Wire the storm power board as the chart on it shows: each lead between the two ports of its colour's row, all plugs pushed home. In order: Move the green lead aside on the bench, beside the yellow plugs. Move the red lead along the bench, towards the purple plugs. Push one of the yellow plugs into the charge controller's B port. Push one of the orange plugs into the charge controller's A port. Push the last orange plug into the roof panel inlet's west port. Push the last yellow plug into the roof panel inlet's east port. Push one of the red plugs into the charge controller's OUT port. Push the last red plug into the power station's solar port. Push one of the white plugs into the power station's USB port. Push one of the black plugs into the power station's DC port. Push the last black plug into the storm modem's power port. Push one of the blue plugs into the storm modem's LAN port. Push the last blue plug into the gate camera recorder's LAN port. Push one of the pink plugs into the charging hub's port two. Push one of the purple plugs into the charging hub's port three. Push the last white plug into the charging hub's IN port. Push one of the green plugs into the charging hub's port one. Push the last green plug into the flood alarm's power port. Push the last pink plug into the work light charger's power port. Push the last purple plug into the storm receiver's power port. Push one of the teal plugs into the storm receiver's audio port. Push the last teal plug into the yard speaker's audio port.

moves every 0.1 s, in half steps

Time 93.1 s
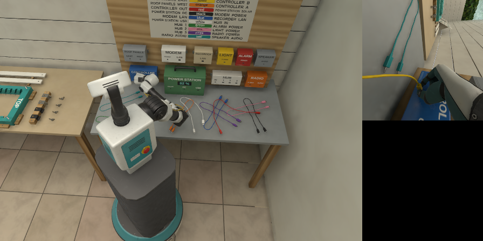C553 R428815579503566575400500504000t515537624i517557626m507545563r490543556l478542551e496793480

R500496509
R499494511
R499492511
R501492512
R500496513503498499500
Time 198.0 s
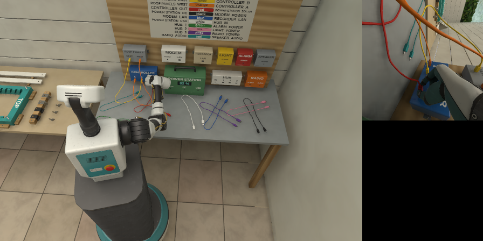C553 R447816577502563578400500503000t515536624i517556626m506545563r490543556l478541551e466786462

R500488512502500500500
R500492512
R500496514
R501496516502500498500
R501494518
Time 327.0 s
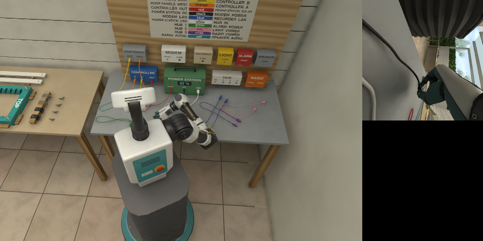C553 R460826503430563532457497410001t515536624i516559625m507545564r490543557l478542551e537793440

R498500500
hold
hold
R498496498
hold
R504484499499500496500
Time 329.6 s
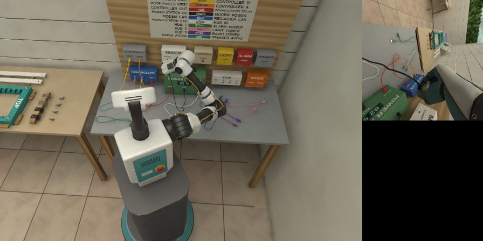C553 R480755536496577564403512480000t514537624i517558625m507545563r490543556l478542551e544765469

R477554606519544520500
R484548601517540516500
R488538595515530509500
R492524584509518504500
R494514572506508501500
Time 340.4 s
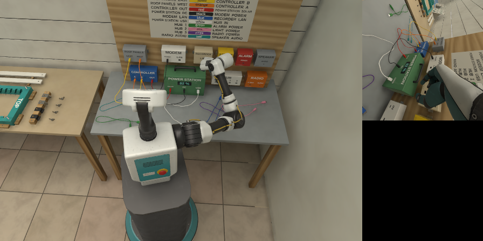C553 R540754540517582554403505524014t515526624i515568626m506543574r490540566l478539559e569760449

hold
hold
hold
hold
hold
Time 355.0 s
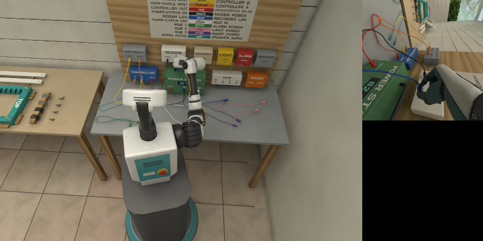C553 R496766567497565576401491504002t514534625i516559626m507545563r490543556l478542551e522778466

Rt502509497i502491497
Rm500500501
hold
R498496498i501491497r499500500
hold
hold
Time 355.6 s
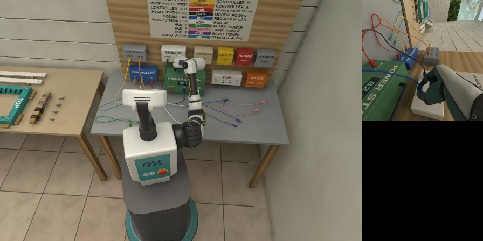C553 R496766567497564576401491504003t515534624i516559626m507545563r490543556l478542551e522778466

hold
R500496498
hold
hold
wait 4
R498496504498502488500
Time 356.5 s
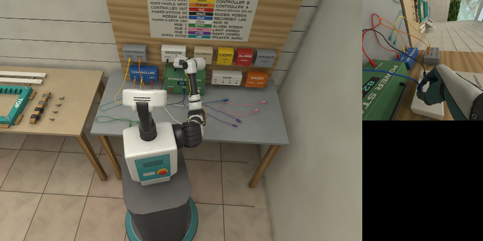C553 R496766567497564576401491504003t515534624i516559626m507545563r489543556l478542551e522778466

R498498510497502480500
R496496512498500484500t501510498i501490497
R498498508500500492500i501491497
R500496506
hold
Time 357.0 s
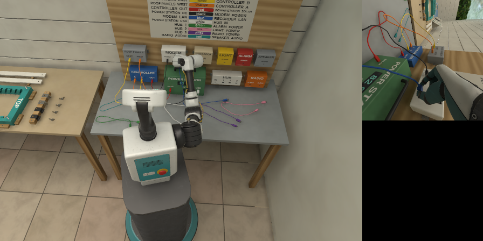C553 R497766570504565576400500505003t514534625i516559626m507545563r489543556l478542551e518775469

hold
R498496498
hold
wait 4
R498496494500508506500
R496496494498514510500
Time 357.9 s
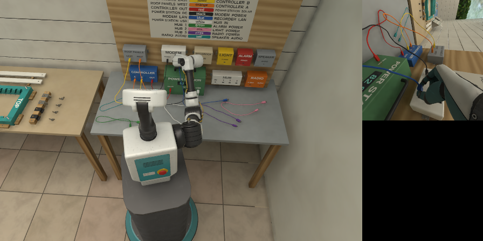C553 R497766570504565576400500505003t514534625i516559626m507545563r489543556l478542551e518776468

R496496496498512508500
R498496502
R498496506
R498496506
R498496506500498500500
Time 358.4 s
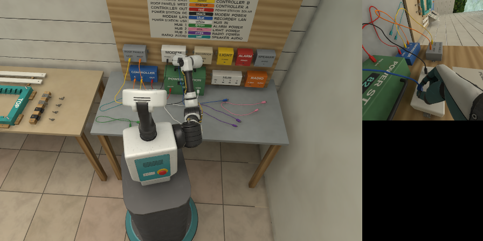C553 R497766571506566575401496512003t514534625i516559626m507545563r489543556l478542551e517776468

R500496506500496500500
R500494508500496500500
R502496506500496500500
R500496502
R500496500
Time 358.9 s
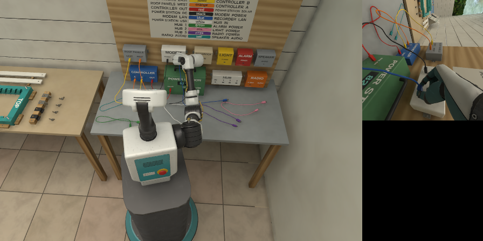C553 R497766573504566575401495509002t515535625i516559626m507545563r489543556l478542551e517774470

Rt501511497i501489497
Rt501512496i501488496
Rt501514495i502486495
Rt502516494i503484494m500500499
R500496500t502519493i503482493
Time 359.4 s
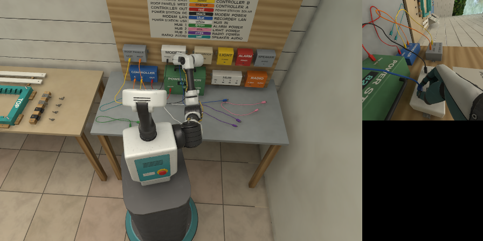C553 R497766573504566575401495509002t514534625i516559626m507545563r489543556l478542551e517774470

R500496504
hold
R498496504
hold
R500496502
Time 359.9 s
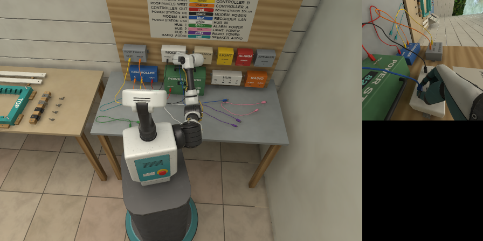C553 R497766574504567575401495509002t514534625i516558626m507545563r489543556l478542551e517773470

hold
hold
R500498504t502522491i504479491
R500498506500498500500t504532486i506470485m500500501
R500498508t504533485i506469484
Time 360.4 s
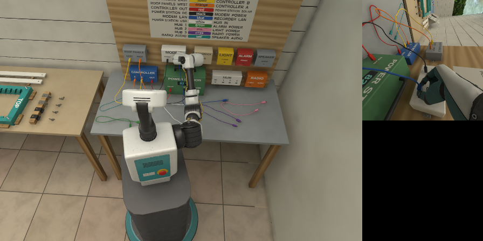C553 R497766574503567575400495509001t515535624i517558626m507545563r489543556l478542551e517773471

R500496510
R498496512
R500496514502498500500
R501498518
R503498520
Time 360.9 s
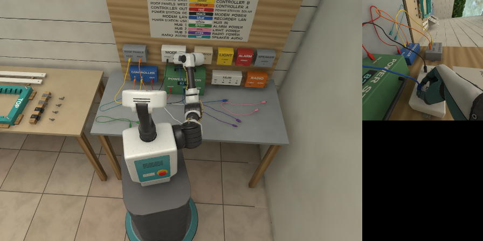C553 R497766575502567574400495507001t515535624i516558625m507545563r489543556l478542551e517771472

R501498518500500500500
hold
hold
R498500502500500500500
hold
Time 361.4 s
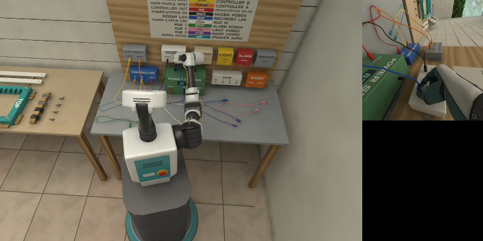C553 R497766576501567574400495506001t516535624i516558625m507545563r489543556l478542551e517770472

hold
R498498504
hold
R498498500
hold
R498498500
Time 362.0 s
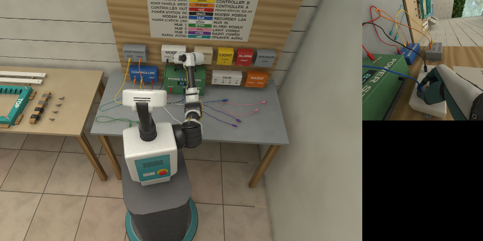C553 R497766576501567574400495506001t515535624i516558625m507545563r489543556l478542551e517770472

hold
R498496498
hold
Rt505533485i506469484m500500499
hold
Rt504528488i505473487
Rt502512496i502488496
Rt500499500i500501500m500500501
Rt500497500i500503500
Rt500496500i499504500
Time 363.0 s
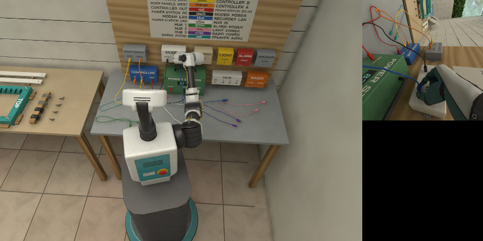C553 R497766576501567574400495506005t515533625i516560626m507545563r489543556l478542551e517771472

Rt500492500i499509500m500498503r500498503l501498502
Ri499507500m500498504r500499503l500499503
Rt500496500i499504500m499499507r500498507l501498506
Rl500499504
Rt500501500i500499500r500500504
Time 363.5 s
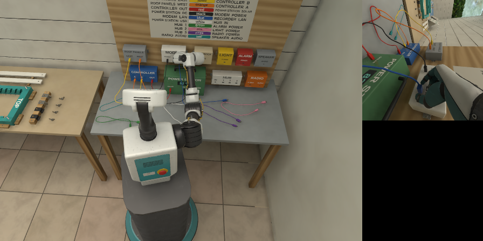C553 R497766576501567574400495506015t515526625i515568626m506543570r490541563l478539557e517771472

R498496496m500500502r500500502l500500502
R498486486502500498500m500500502r500500502
R499474470502502498500m500500502
R502458442m500500502l501500501
R507450418500506500500m500501502r500499501
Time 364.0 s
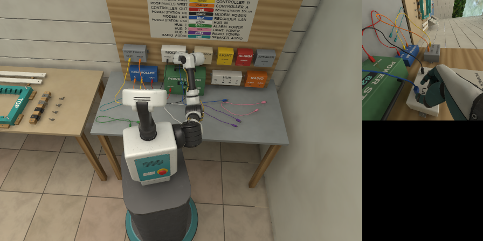C553 R497761569503567575400496507013t515526625i515568626m506543573r490541565l479539559e519773470

R533456409496516500500l501500501
R565470414492528500500
R594486435488538500500
R611498453488546500500
R615514468488550502500
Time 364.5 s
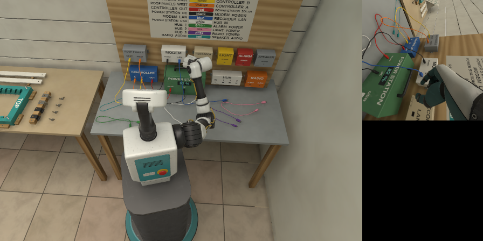C553 R515757552520571567405497532014t515526625i515567626m506543574r490540566l479539559e535779461

R611528477488550502500
R610544483488548500500
R604556485488546500500
R602568489488544500500
R596570491488542502500
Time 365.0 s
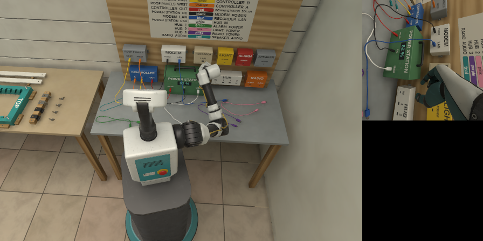C553 R546771547544578544428501570014t515526625i515567626m506543574r490540566l479539559e552779450

R594576495490540502500
R590580499492540504500
R584586505494538506500
R578592514498536508500
R571596522500534510500
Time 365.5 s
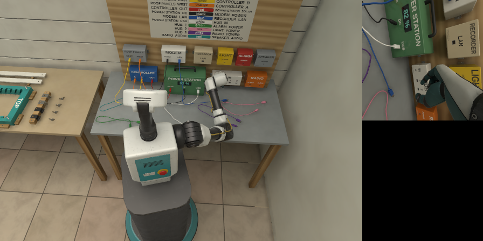C553 R569794548550583523455502589014t515526625i515567626m506543574r490540566l479539559e557780443

R565598526504532510500
R553596524504528510500
R539590519504522508500
R522578513504514504500
R510564508504508502500
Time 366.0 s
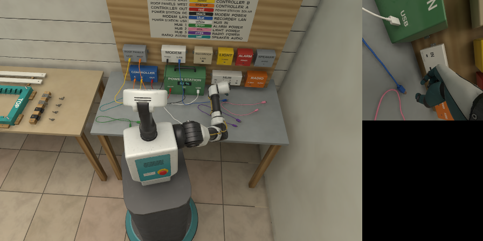C553 R580817553548586515474498596014t515526625i515567626m506543574r490540566l479539559e551784445

R502538502
R498514500
hold
hold
hold
R494504492504502486500
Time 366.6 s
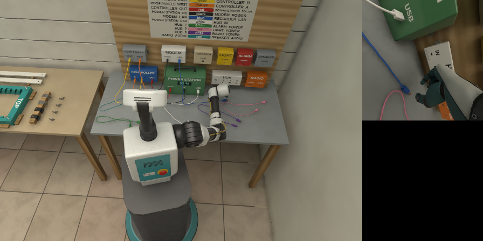C553 R580821554548586516474497597014t515526625i515567626m506543574r490540566l479539559e549785445

R490512488505504474500
R484520485507506466500
R486516486509506464500
R486520486507506464500
R488518488507506468500
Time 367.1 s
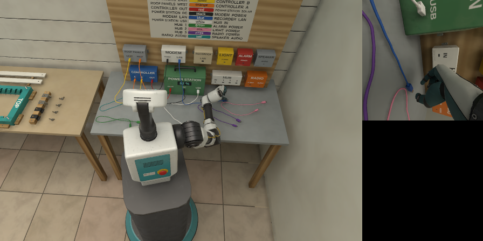C553 R578825551570570517478498598014t515526625i515567626m506543574r490540566l479539559e541792441

R492510492505504478500
R496502494
hold
hold
hold
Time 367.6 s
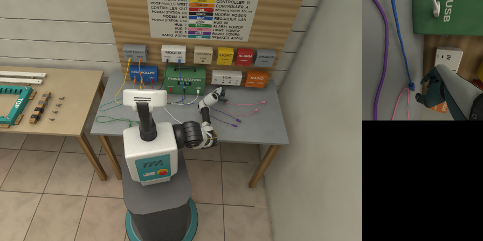C553 R578826550576562518479497598014t515526625i515567626m506543574r490540566l479539559e538794440

R526502503500498510500t500501500i500499500
R550510508502498516500
R546518507504498506500
R514530500504500492500
R492526496
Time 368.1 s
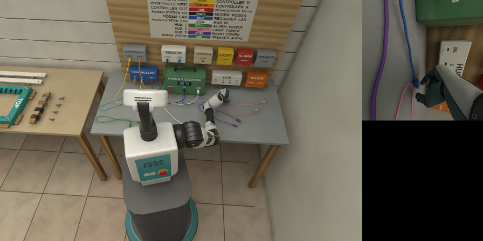C553 R585831552574565519479495598013t515527625i515567626m506543574r490540566l479539559e541792441

R484514496502500494500
R482504495
R476502493
R474498491
R474498493t502500500
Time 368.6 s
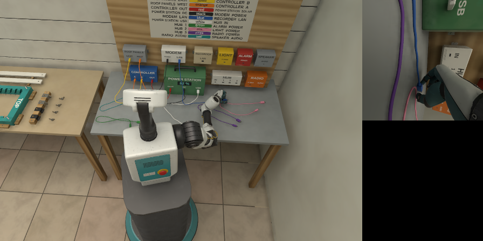C553 R580833551575563520478495598012t513527625i515567626m506543574r490540566l479539559e538794440

R480500493t503500500
R488500496
R494500496
Rt504499500
Rt503505500i500494500
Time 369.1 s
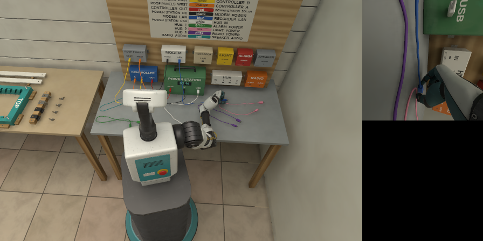C553 R578834550576562520478495598012t513528624i515567626m506543574r490540566l479539559e537795439

hold
Rt502505500i500493499
Rt503506500i501493500
Rt503506500i501494500
Rt503506500i501495500
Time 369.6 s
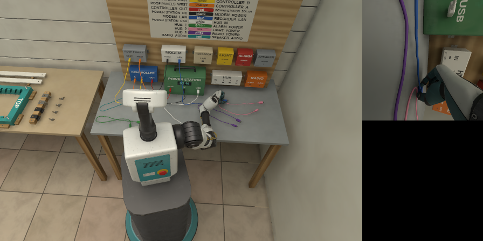C553 R578834550576562520479495598004t512531625i516558626m506544574r490540566l479539559e537795439

hold
Rt503510497i501491497r500500499
Rt504516495i503484495m500500497r500500497l500500498
Rt504521493i503480492
Rm500500497r500500497l501500497
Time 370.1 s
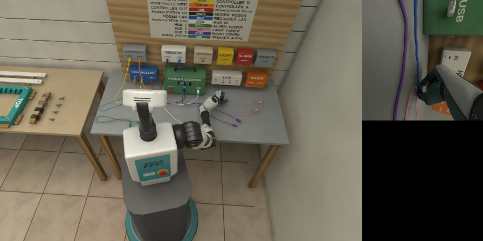C553 R578834550576562520479495598001t512533625i516555626m506544571r490540564l479539557e537795439

Rm500500497r500500497
Rm500500497l501501498
Rm500500497r500500497l500500498
hold
Rm500500497r500501497l500500498
hold
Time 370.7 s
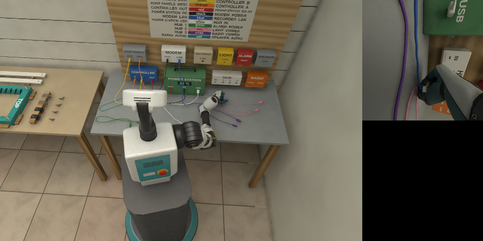C553 R578834550576562520479495598001t511533625i516555626m506544566r490540559l479540554e537795439

R500490500m500500497r500501498l500501498
R500482500
R504474500i503481492m500501498r500501498l500501498
R510470500
R516464502
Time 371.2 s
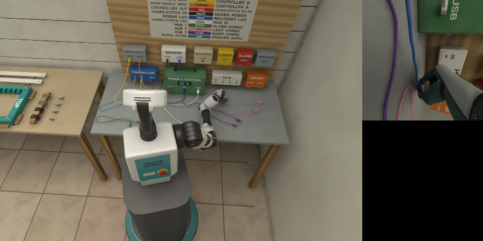C553 R579830550575563520479495598000t510536624i524553626m506545563r490541556l478541551e538795439

R518462503i496483492m500500499r500502499l500501499
R512472502
R504486500
hold
Rt510516495
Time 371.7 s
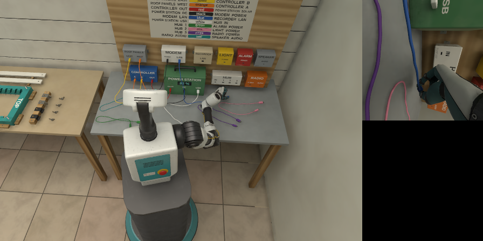C553 R581826551575563520479495598000t508537623i524553626m506545563r490543556l478542550e540793440

hold
R496500498
R490510500498498500500
R484516500
R482518501
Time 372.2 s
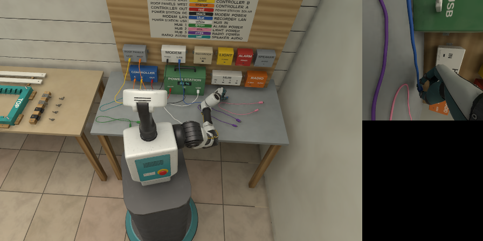C553 R579828552575563520478496597000t508537623i524553626m506545563r490543556l478542550e539794440

R482520501498500498500
R482520501
R484514500498498500500
R492504500
Rt506508498i496490496
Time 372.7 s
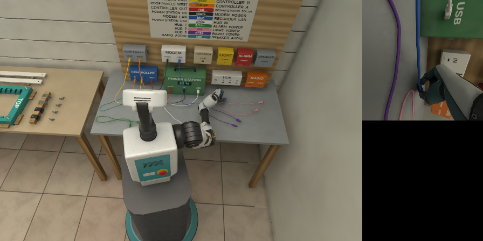C553 R577832552575563520477497597000t508537623i524552626m506545563r490543556l478542550e536794441

Rt500501500i500501500
Rt500498500i501502500
Rt501497500i503504500
Rt503491500i501513500m500499503r500499502l500499501
Rt507489500i497517500m500499506r500497503l501498505
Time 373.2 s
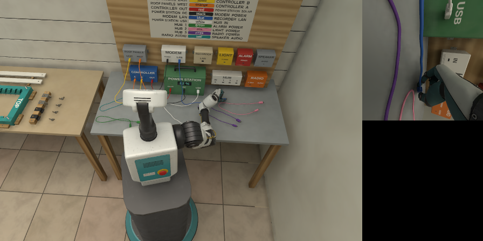C553 R577832552575563520477497597003t508532624i524555625m506544563r490543556l478542551e536794442

Rt506492500i493518500r500498506l500498504
Rt505498500i491513499m500500506r500499504l501498506
Rt502502500i495502500m500500506
Ri498496501r500500502l501499504
Ri500494501m500500503
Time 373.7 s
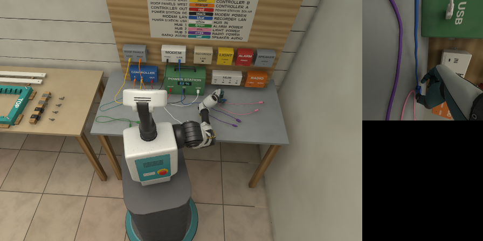C553 R577833552575563519477497597016t515526624i515571626m506543573r490541562l479539558e536794441

Rr500500502
R498490498r500500502
R498480498
R500472498r500500502
R500468498
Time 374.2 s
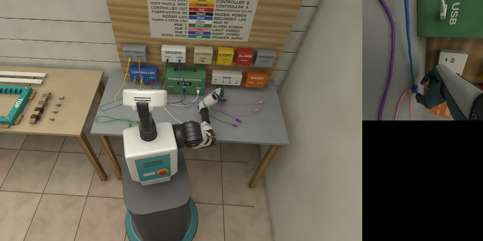C553 R577829552575563519477497597014t515526624i515568626m506543574r490540565l479539559e536794441

R502470496498502506500
R502470498497502520500
R504470500493500530500
R504468500491498534500
R502470500491498534500
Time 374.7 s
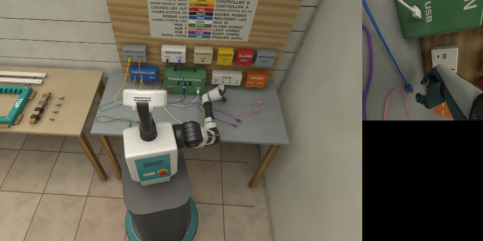C553 R577824552563576516478498597014t515526624i515568626m506543574r490541566l479539559e542791443

R502470498493500534500
R502476498495500528500
hold
hold
hold
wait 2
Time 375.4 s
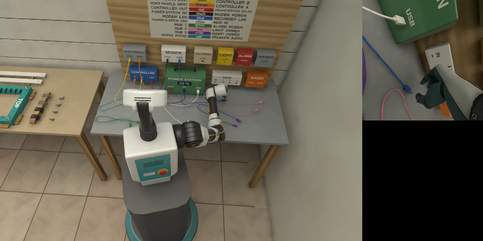C553 R577821552548586514478497597014t515526624i515568626m506543574r490541566l479539559e547787444

R512512498502500486500t501501500i500497499
R524526499505500474500t501506499i501492498m500500498r500500499l500501499
R530536499507500466500t501502500i500497499m500501500r499500500l500501500
R530534499509500466500t501506499i501494499m500500498r500500499l500501499
R526538497509500466500t500497501i499504501m500500501r500500501l500500501
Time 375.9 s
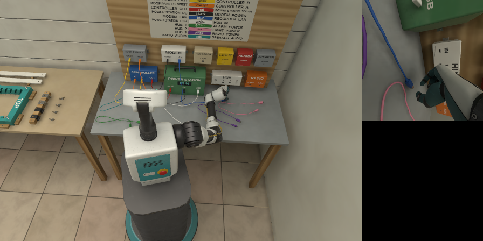C553 R583826553562576516477498597008t515530623i516563624m506544573r490540565l479539559e544789444

R520540497509500468500t500502500i500499500r500499500l500499500
R508532496505500478500t499496501i499505501m500500502r500500501l500499501
R502518492504498490500
R502504484i499503501
R505500476
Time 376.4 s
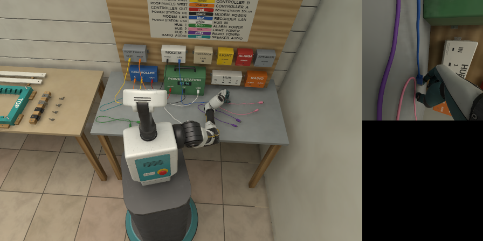C553 R587834552575563520476497597011t515528624i515566625m506543574r490540566l478539560e541792442

R505498472
R507496472t501499500
R505496472
R505496474
R502492486
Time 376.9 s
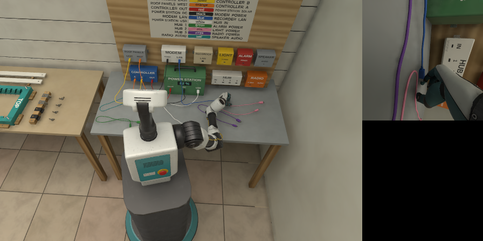C553 R588834545575563520476497597012t514528624i515567626m506543574r490540566l478539560e545793435

R498486500
R488480510
R482476513
R476472513
R476472513
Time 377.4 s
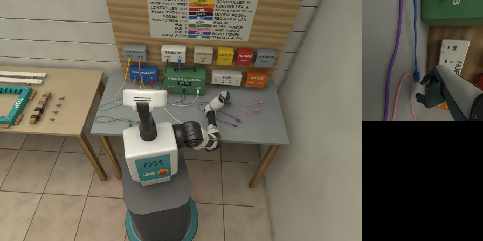C553 R587831547575563520476497597013t515527624i515567626m506543574r490540566l478539560e544793436

R470478511
R462484511
R456488511
R458488511
R474492505
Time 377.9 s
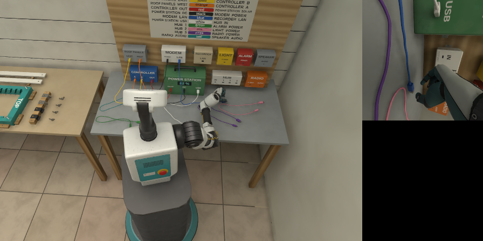C553 R578827550575563520476497597013t515527624i515567626m506543574r490540566l478539560e539794439

hold
R498496498
hold
R498496498
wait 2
R522498495496508500500
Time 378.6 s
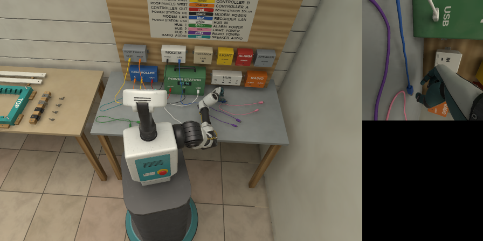C553 R576826551575563520476497597013t515527624i515567626m506543574r490540566l478539560e538795439

R544498495492516500500
R560498494492522498500
R556502494492520498500
R544508497
R530512499498504500500
